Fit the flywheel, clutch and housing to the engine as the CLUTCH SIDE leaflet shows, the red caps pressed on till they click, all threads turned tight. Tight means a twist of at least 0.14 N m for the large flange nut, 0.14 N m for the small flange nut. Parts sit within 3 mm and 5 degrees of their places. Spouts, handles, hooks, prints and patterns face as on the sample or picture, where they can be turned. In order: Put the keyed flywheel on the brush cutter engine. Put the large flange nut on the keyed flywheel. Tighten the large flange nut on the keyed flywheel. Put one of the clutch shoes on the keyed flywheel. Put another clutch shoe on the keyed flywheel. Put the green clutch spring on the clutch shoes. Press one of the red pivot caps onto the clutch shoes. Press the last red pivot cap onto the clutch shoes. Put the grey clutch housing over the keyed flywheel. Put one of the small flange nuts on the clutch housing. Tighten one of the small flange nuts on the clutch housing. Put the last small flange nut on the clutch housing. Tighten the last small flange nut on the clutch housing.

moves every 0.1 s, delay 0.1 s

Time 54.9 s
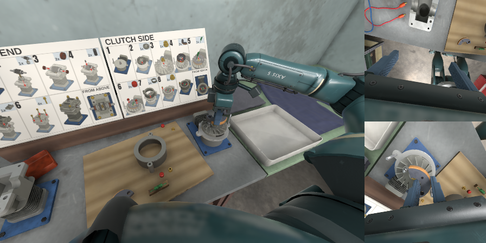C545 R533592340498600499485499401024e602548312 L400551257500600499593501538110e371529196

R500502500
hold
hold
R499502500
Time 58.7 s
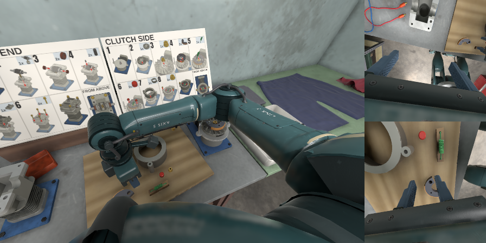C545 R461611293500600499559499419041e530561323 L400551257500600499593501538110e372528196

R482514489500494500500
R493508496499498501500
hold
hold
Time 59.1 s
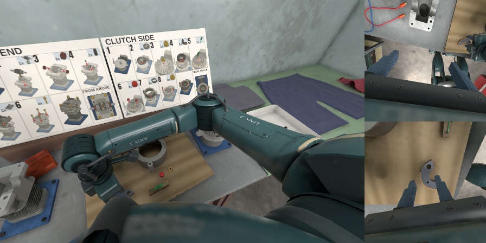C545 R451618286501600499567499426041e519564318 L400551257500600499593501538110e372528196

hold
R500504501
R500509501
R500511500
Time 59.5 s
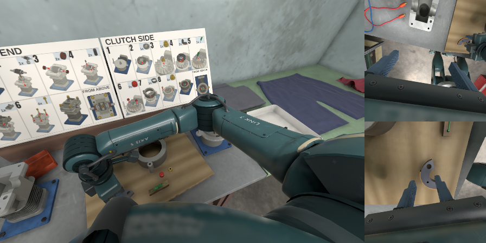C545 R451619286500600499567499426041e520564318 L400551257500600499593501538110e372528196

R500511500
R500508500
R500505500
hold
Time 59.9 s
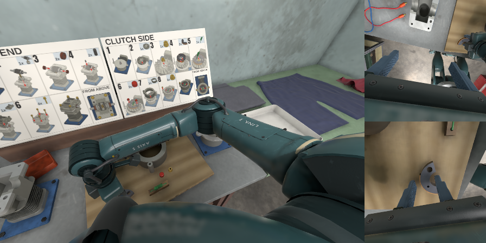C545 R451623286500600499567499426041e520566317 L400551257500600499593501538110e372528196

R500501500
R500500500500500500460
hold
hold
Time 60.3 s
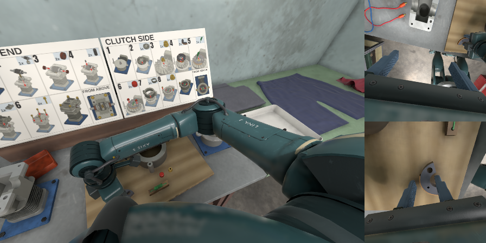C545 R451624286500600499567499426040e520567317 L400551257500600499593501538110e372528196

hold
hold
hold
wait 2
R500495501
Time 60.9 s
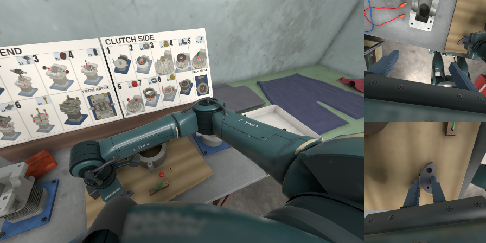C545 R451624286500600499567499426024e520567317 L400551257500600499593501538110e372528196

R503489503
R514478511500504500500
R527468521500508500500
R538466530500511500500
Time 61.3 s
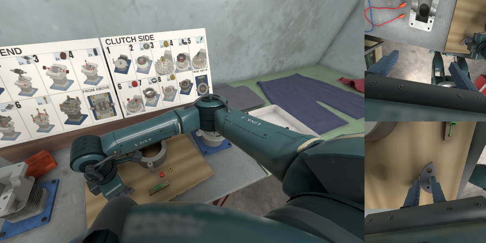C545 R454619289500600499565499424024e523564320 L400551257500600499593500538110e372528196

R544469535500513500500
R548472537500515499500
R549475538500515499500
R549477539500515500500
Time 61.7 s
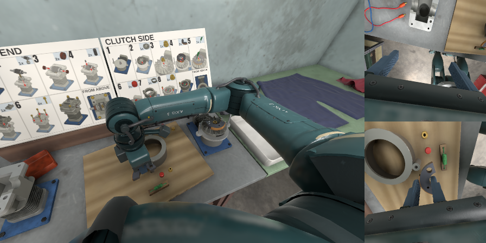C545 R473605303499600499549500413024e544557327 L400551257500600499593500538110e372529196

R549479539500515500500
R550480540500515499500
R550482540500514499500
R550484540500515500500
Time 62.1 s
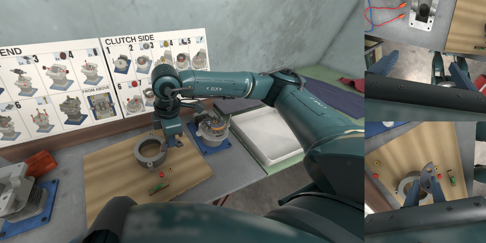C545 R495595321499600499528500404024e569551327 L400551257500600499593500538110e371529196

R550486541500515500500
R550489541500515500500
R550492541500515500500
R548500538500515500500
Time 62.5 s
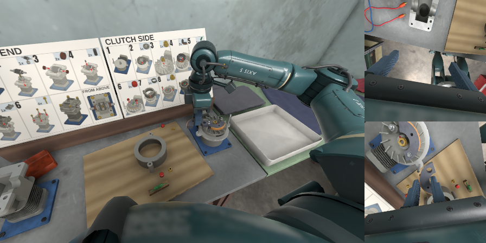C545 R517589339498600499505499400024e589548320 L400551257500600499593500538110e371529196

R542508533500513499500
R526511521500508499500
R510510509
R502506502
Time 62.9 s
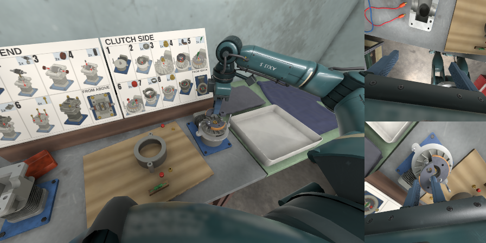C545 R535591353498600499487499401024e599547314 L400551257500600499593501538110e371528196

hold
hold
hold
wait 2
R499500499
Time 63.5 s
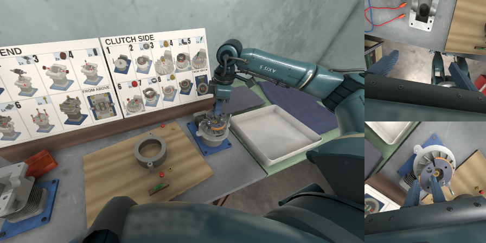C545 R536593353499600499487499401024e599548314 L400551257500600499593501538110e372528196

hold
hold
hold
R500503500
R500506501501501500500
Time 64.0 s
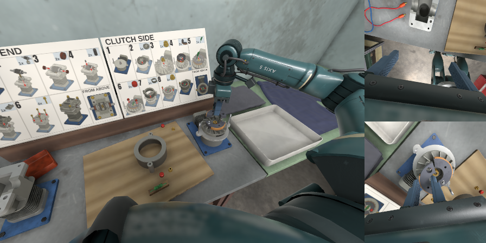C545 R535593353499600499487499401024e599548314 L400551257500600499593501538110e372528196

R500508501
R500509500
R500509500
R500509500
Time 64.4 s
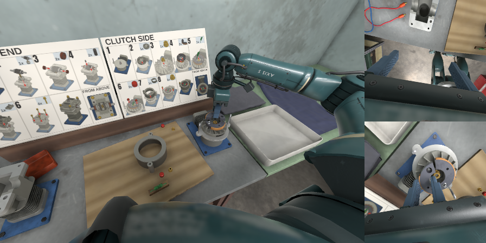C545 R535597353499600500486500401024e599549314 L400551257500600499593501538110e372528196

R500508500
R500506500500501501500
R500503500
hold
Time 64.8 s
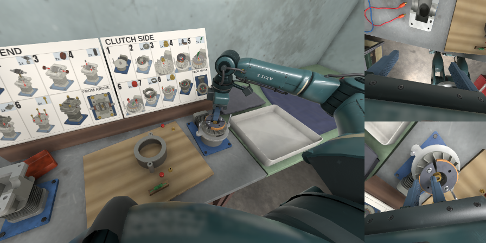C545 R535600353498600500485500401024e600550314 L400551257500600499593501538110e371529196

hold
R500502500500500500510
R500501500500500500507
R500501500
hold
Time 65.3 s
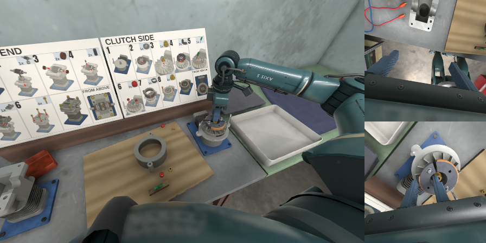C545 R535600353498600500485500401031e600550314 L400551257500600499593501538110e372528196

R500498500
R500494500
R498485497500499500500
R493473492500498500500
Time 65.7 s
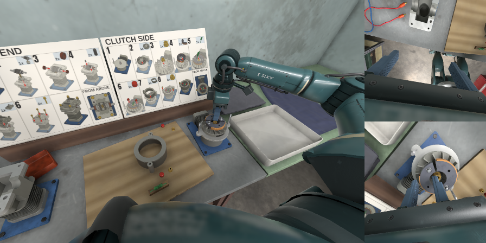C545 R535598353498600500485500401031e600550314 L400551257500600499593501538110e371528196

R483473481500494500500
R470485466500489499500
R462498456500487499495
R460507453500486500500e476502514
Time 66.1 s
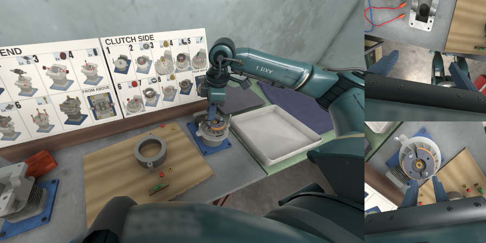C545 R525589342499600500497500400029e596548316 L400551257500600499593501538110e371528196

R460514453499486500500
R460517455499486500500
R461520456500486500500
R462522456500487500500
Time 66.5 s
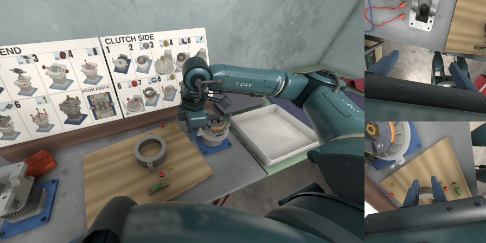C545 R507595322500600500519500402026e584550323 L400550257500600499593501538110e372528196

R462523456499487500500
R463525457499487501500
R465527459500488501500
R468528463500489500500
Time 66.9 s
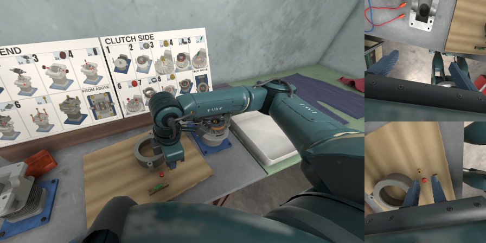C545 R491606302500600500538500407026e564558327 L400550257500600499593501538110e372528196

R476524473499491500500
R487516486
R496509495500498501500
hold
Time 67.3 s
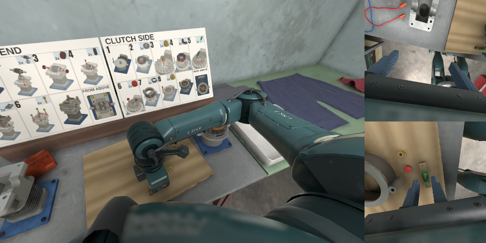C545 R482615292500600499547499412026e549565326 L400550257500600499593501538110e372528196

R500500500500500500500
hold
hold
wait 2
R501500501
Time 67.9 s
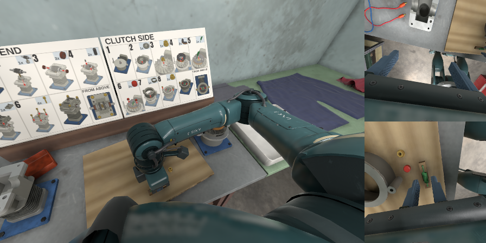C545 R482616292500600499548500412026e549565326 L400550257500600499593501538110e371528196

hold
hold
hold
R500505499
R499509499
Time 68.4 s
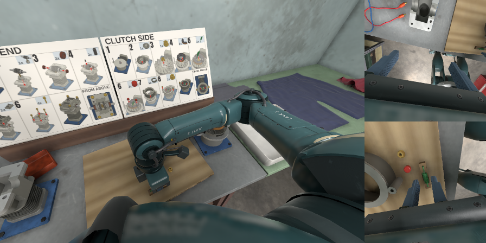C545 R482616292500600499548500412026e550565326 L400550257500600499593501538110e372528196

R499511499
R500511499
R500509500
R500506500
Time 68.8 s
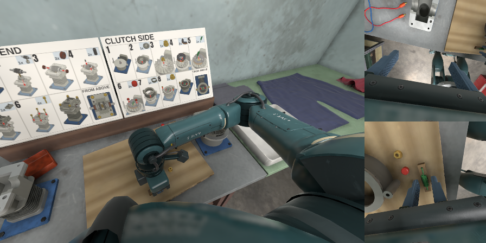C545 R482620292500600499548500412026e550567325 L400550257500600499593501538110e372528196

hold
hold
R500500500500501500474
hold
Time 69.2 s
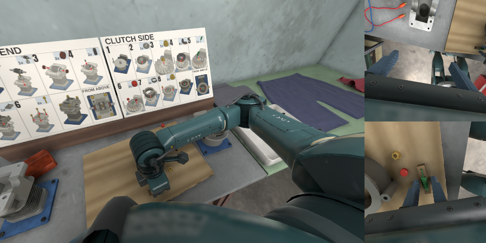C545 R482622292500600500548500412026e550568325 L400550257500600499593501538110e372528196

hold
hold
hold
hold
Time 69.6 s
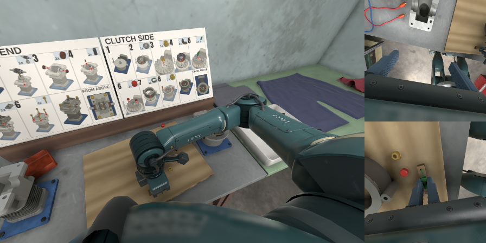C545 R482622292500600500547500412010e550568325 L400550257500600499593501538110e372528196

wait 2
R500496500
R501491501500499500500
R506481507500495500500
R513472514500490499500
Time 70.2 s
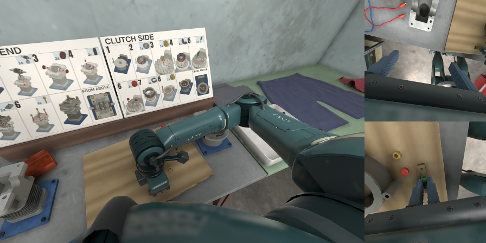C545 R482620292500600499548500412010e550567325 L400550257500600499593501538110e372528196

R524468525501482498500
R532468533501475497500
R536469537500472496500
R536470538500471496500
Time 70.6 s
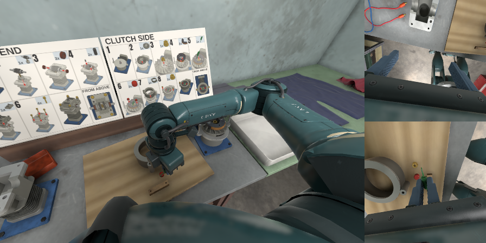C545 R492606302502600500569499427010e561557328 L400550257500600499593501538110e372528196

R537473538500470496500
R538475539500470495500
R538476540499469495500
R539479541498468495500
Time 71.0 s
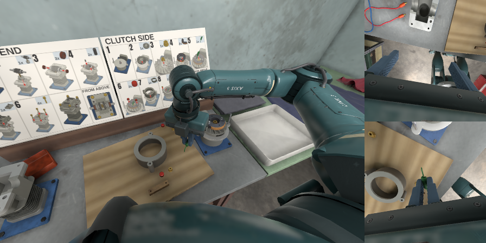C545 R508594319507600502593495464010e579547325 L400550257500600499593500538110e371528196

R540483542498468495500
R540489542498468495500
R536502538498471496500
R529515531498476496500
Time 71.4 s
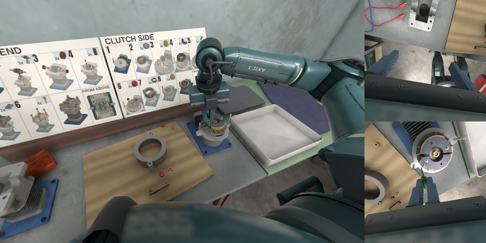C545 R526586338512599503599488512010e592543319 L400550257500600499593500538110e371528196

R517517518499485497500
R506513507500494499500
R500507501501498500500
hold
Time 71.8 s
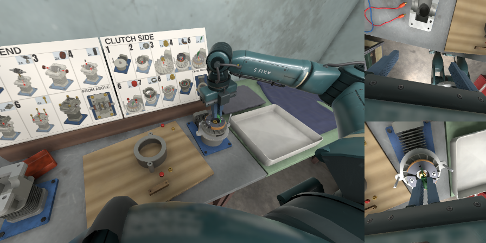C545 R535592347514599505592485535010e596545316 L400550257500600499593501538110e371528196

hold
hold
R500500500499500501500
R500500500499500503500
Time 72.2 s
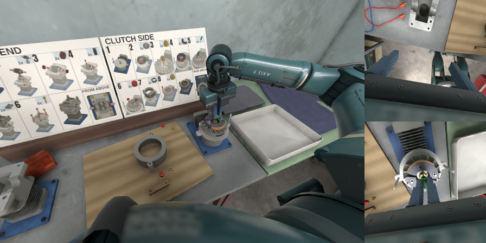C545 R535593347514599505592485536010e597545316 L400550257500600499593501538110e372528196

R500500500498500504500
R499500499498500505500
R500500500498500504500
R500500499498500503500
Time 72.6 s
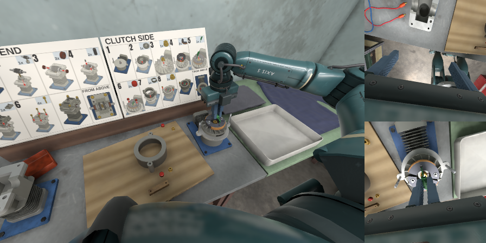C545 R535593346508600503593492536010e598545315 L400550257500600499593501538110e372528196

hold
R500500500
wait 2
R500503500
R500506501
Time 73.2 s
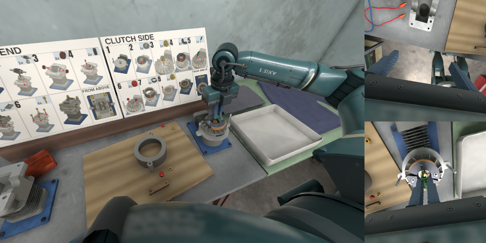C545 R535593346506600501593494536010e599545314 L400550257500600499593501538110e372528196

R500506501
R500505500
R500507499e502497499
R500509499e501500499
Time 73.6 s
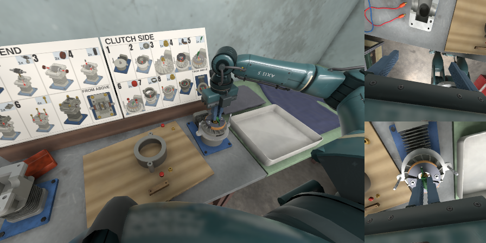C545 R535596347506600502593494536010e599546314 L400550257500600499593501538110e372528196

R500507500500499501500e501501499
Re501502499
R500503500500500500500
hold
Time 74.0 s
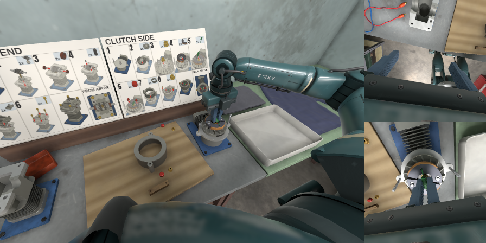C545 R535598347505600502593495537010e600546314 L400551257500600499593501538110e372529196

hold
R500504500500501500500
R500506500500502499500
R500507499
R501507500
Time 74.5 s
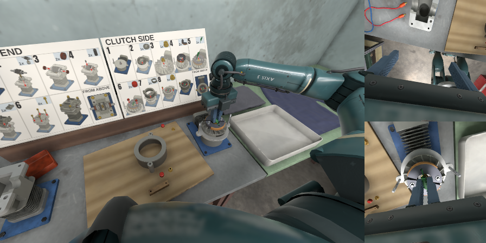C545 R535598347506600502593494535010e599547314 L400551257500600499593501538110e371529196

hold
hold
R500504500
R500502500499500500510
R500501500499500500506
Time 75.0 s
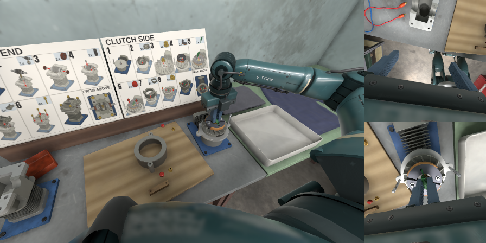C545 R535598347506600503594493535010e599547314 L400551257500600499593501538110e372529196

hold
hold
hold
hold
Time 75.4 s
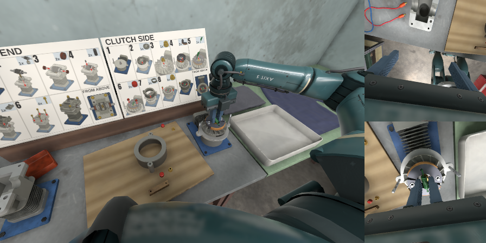C545 R535598347506600502594494535016e599547314 L400551257500600499593501538110e372529196

R500497500
R499492499500501500500
R491484492501505500500
R480480483501509501500
R467488473500514501500
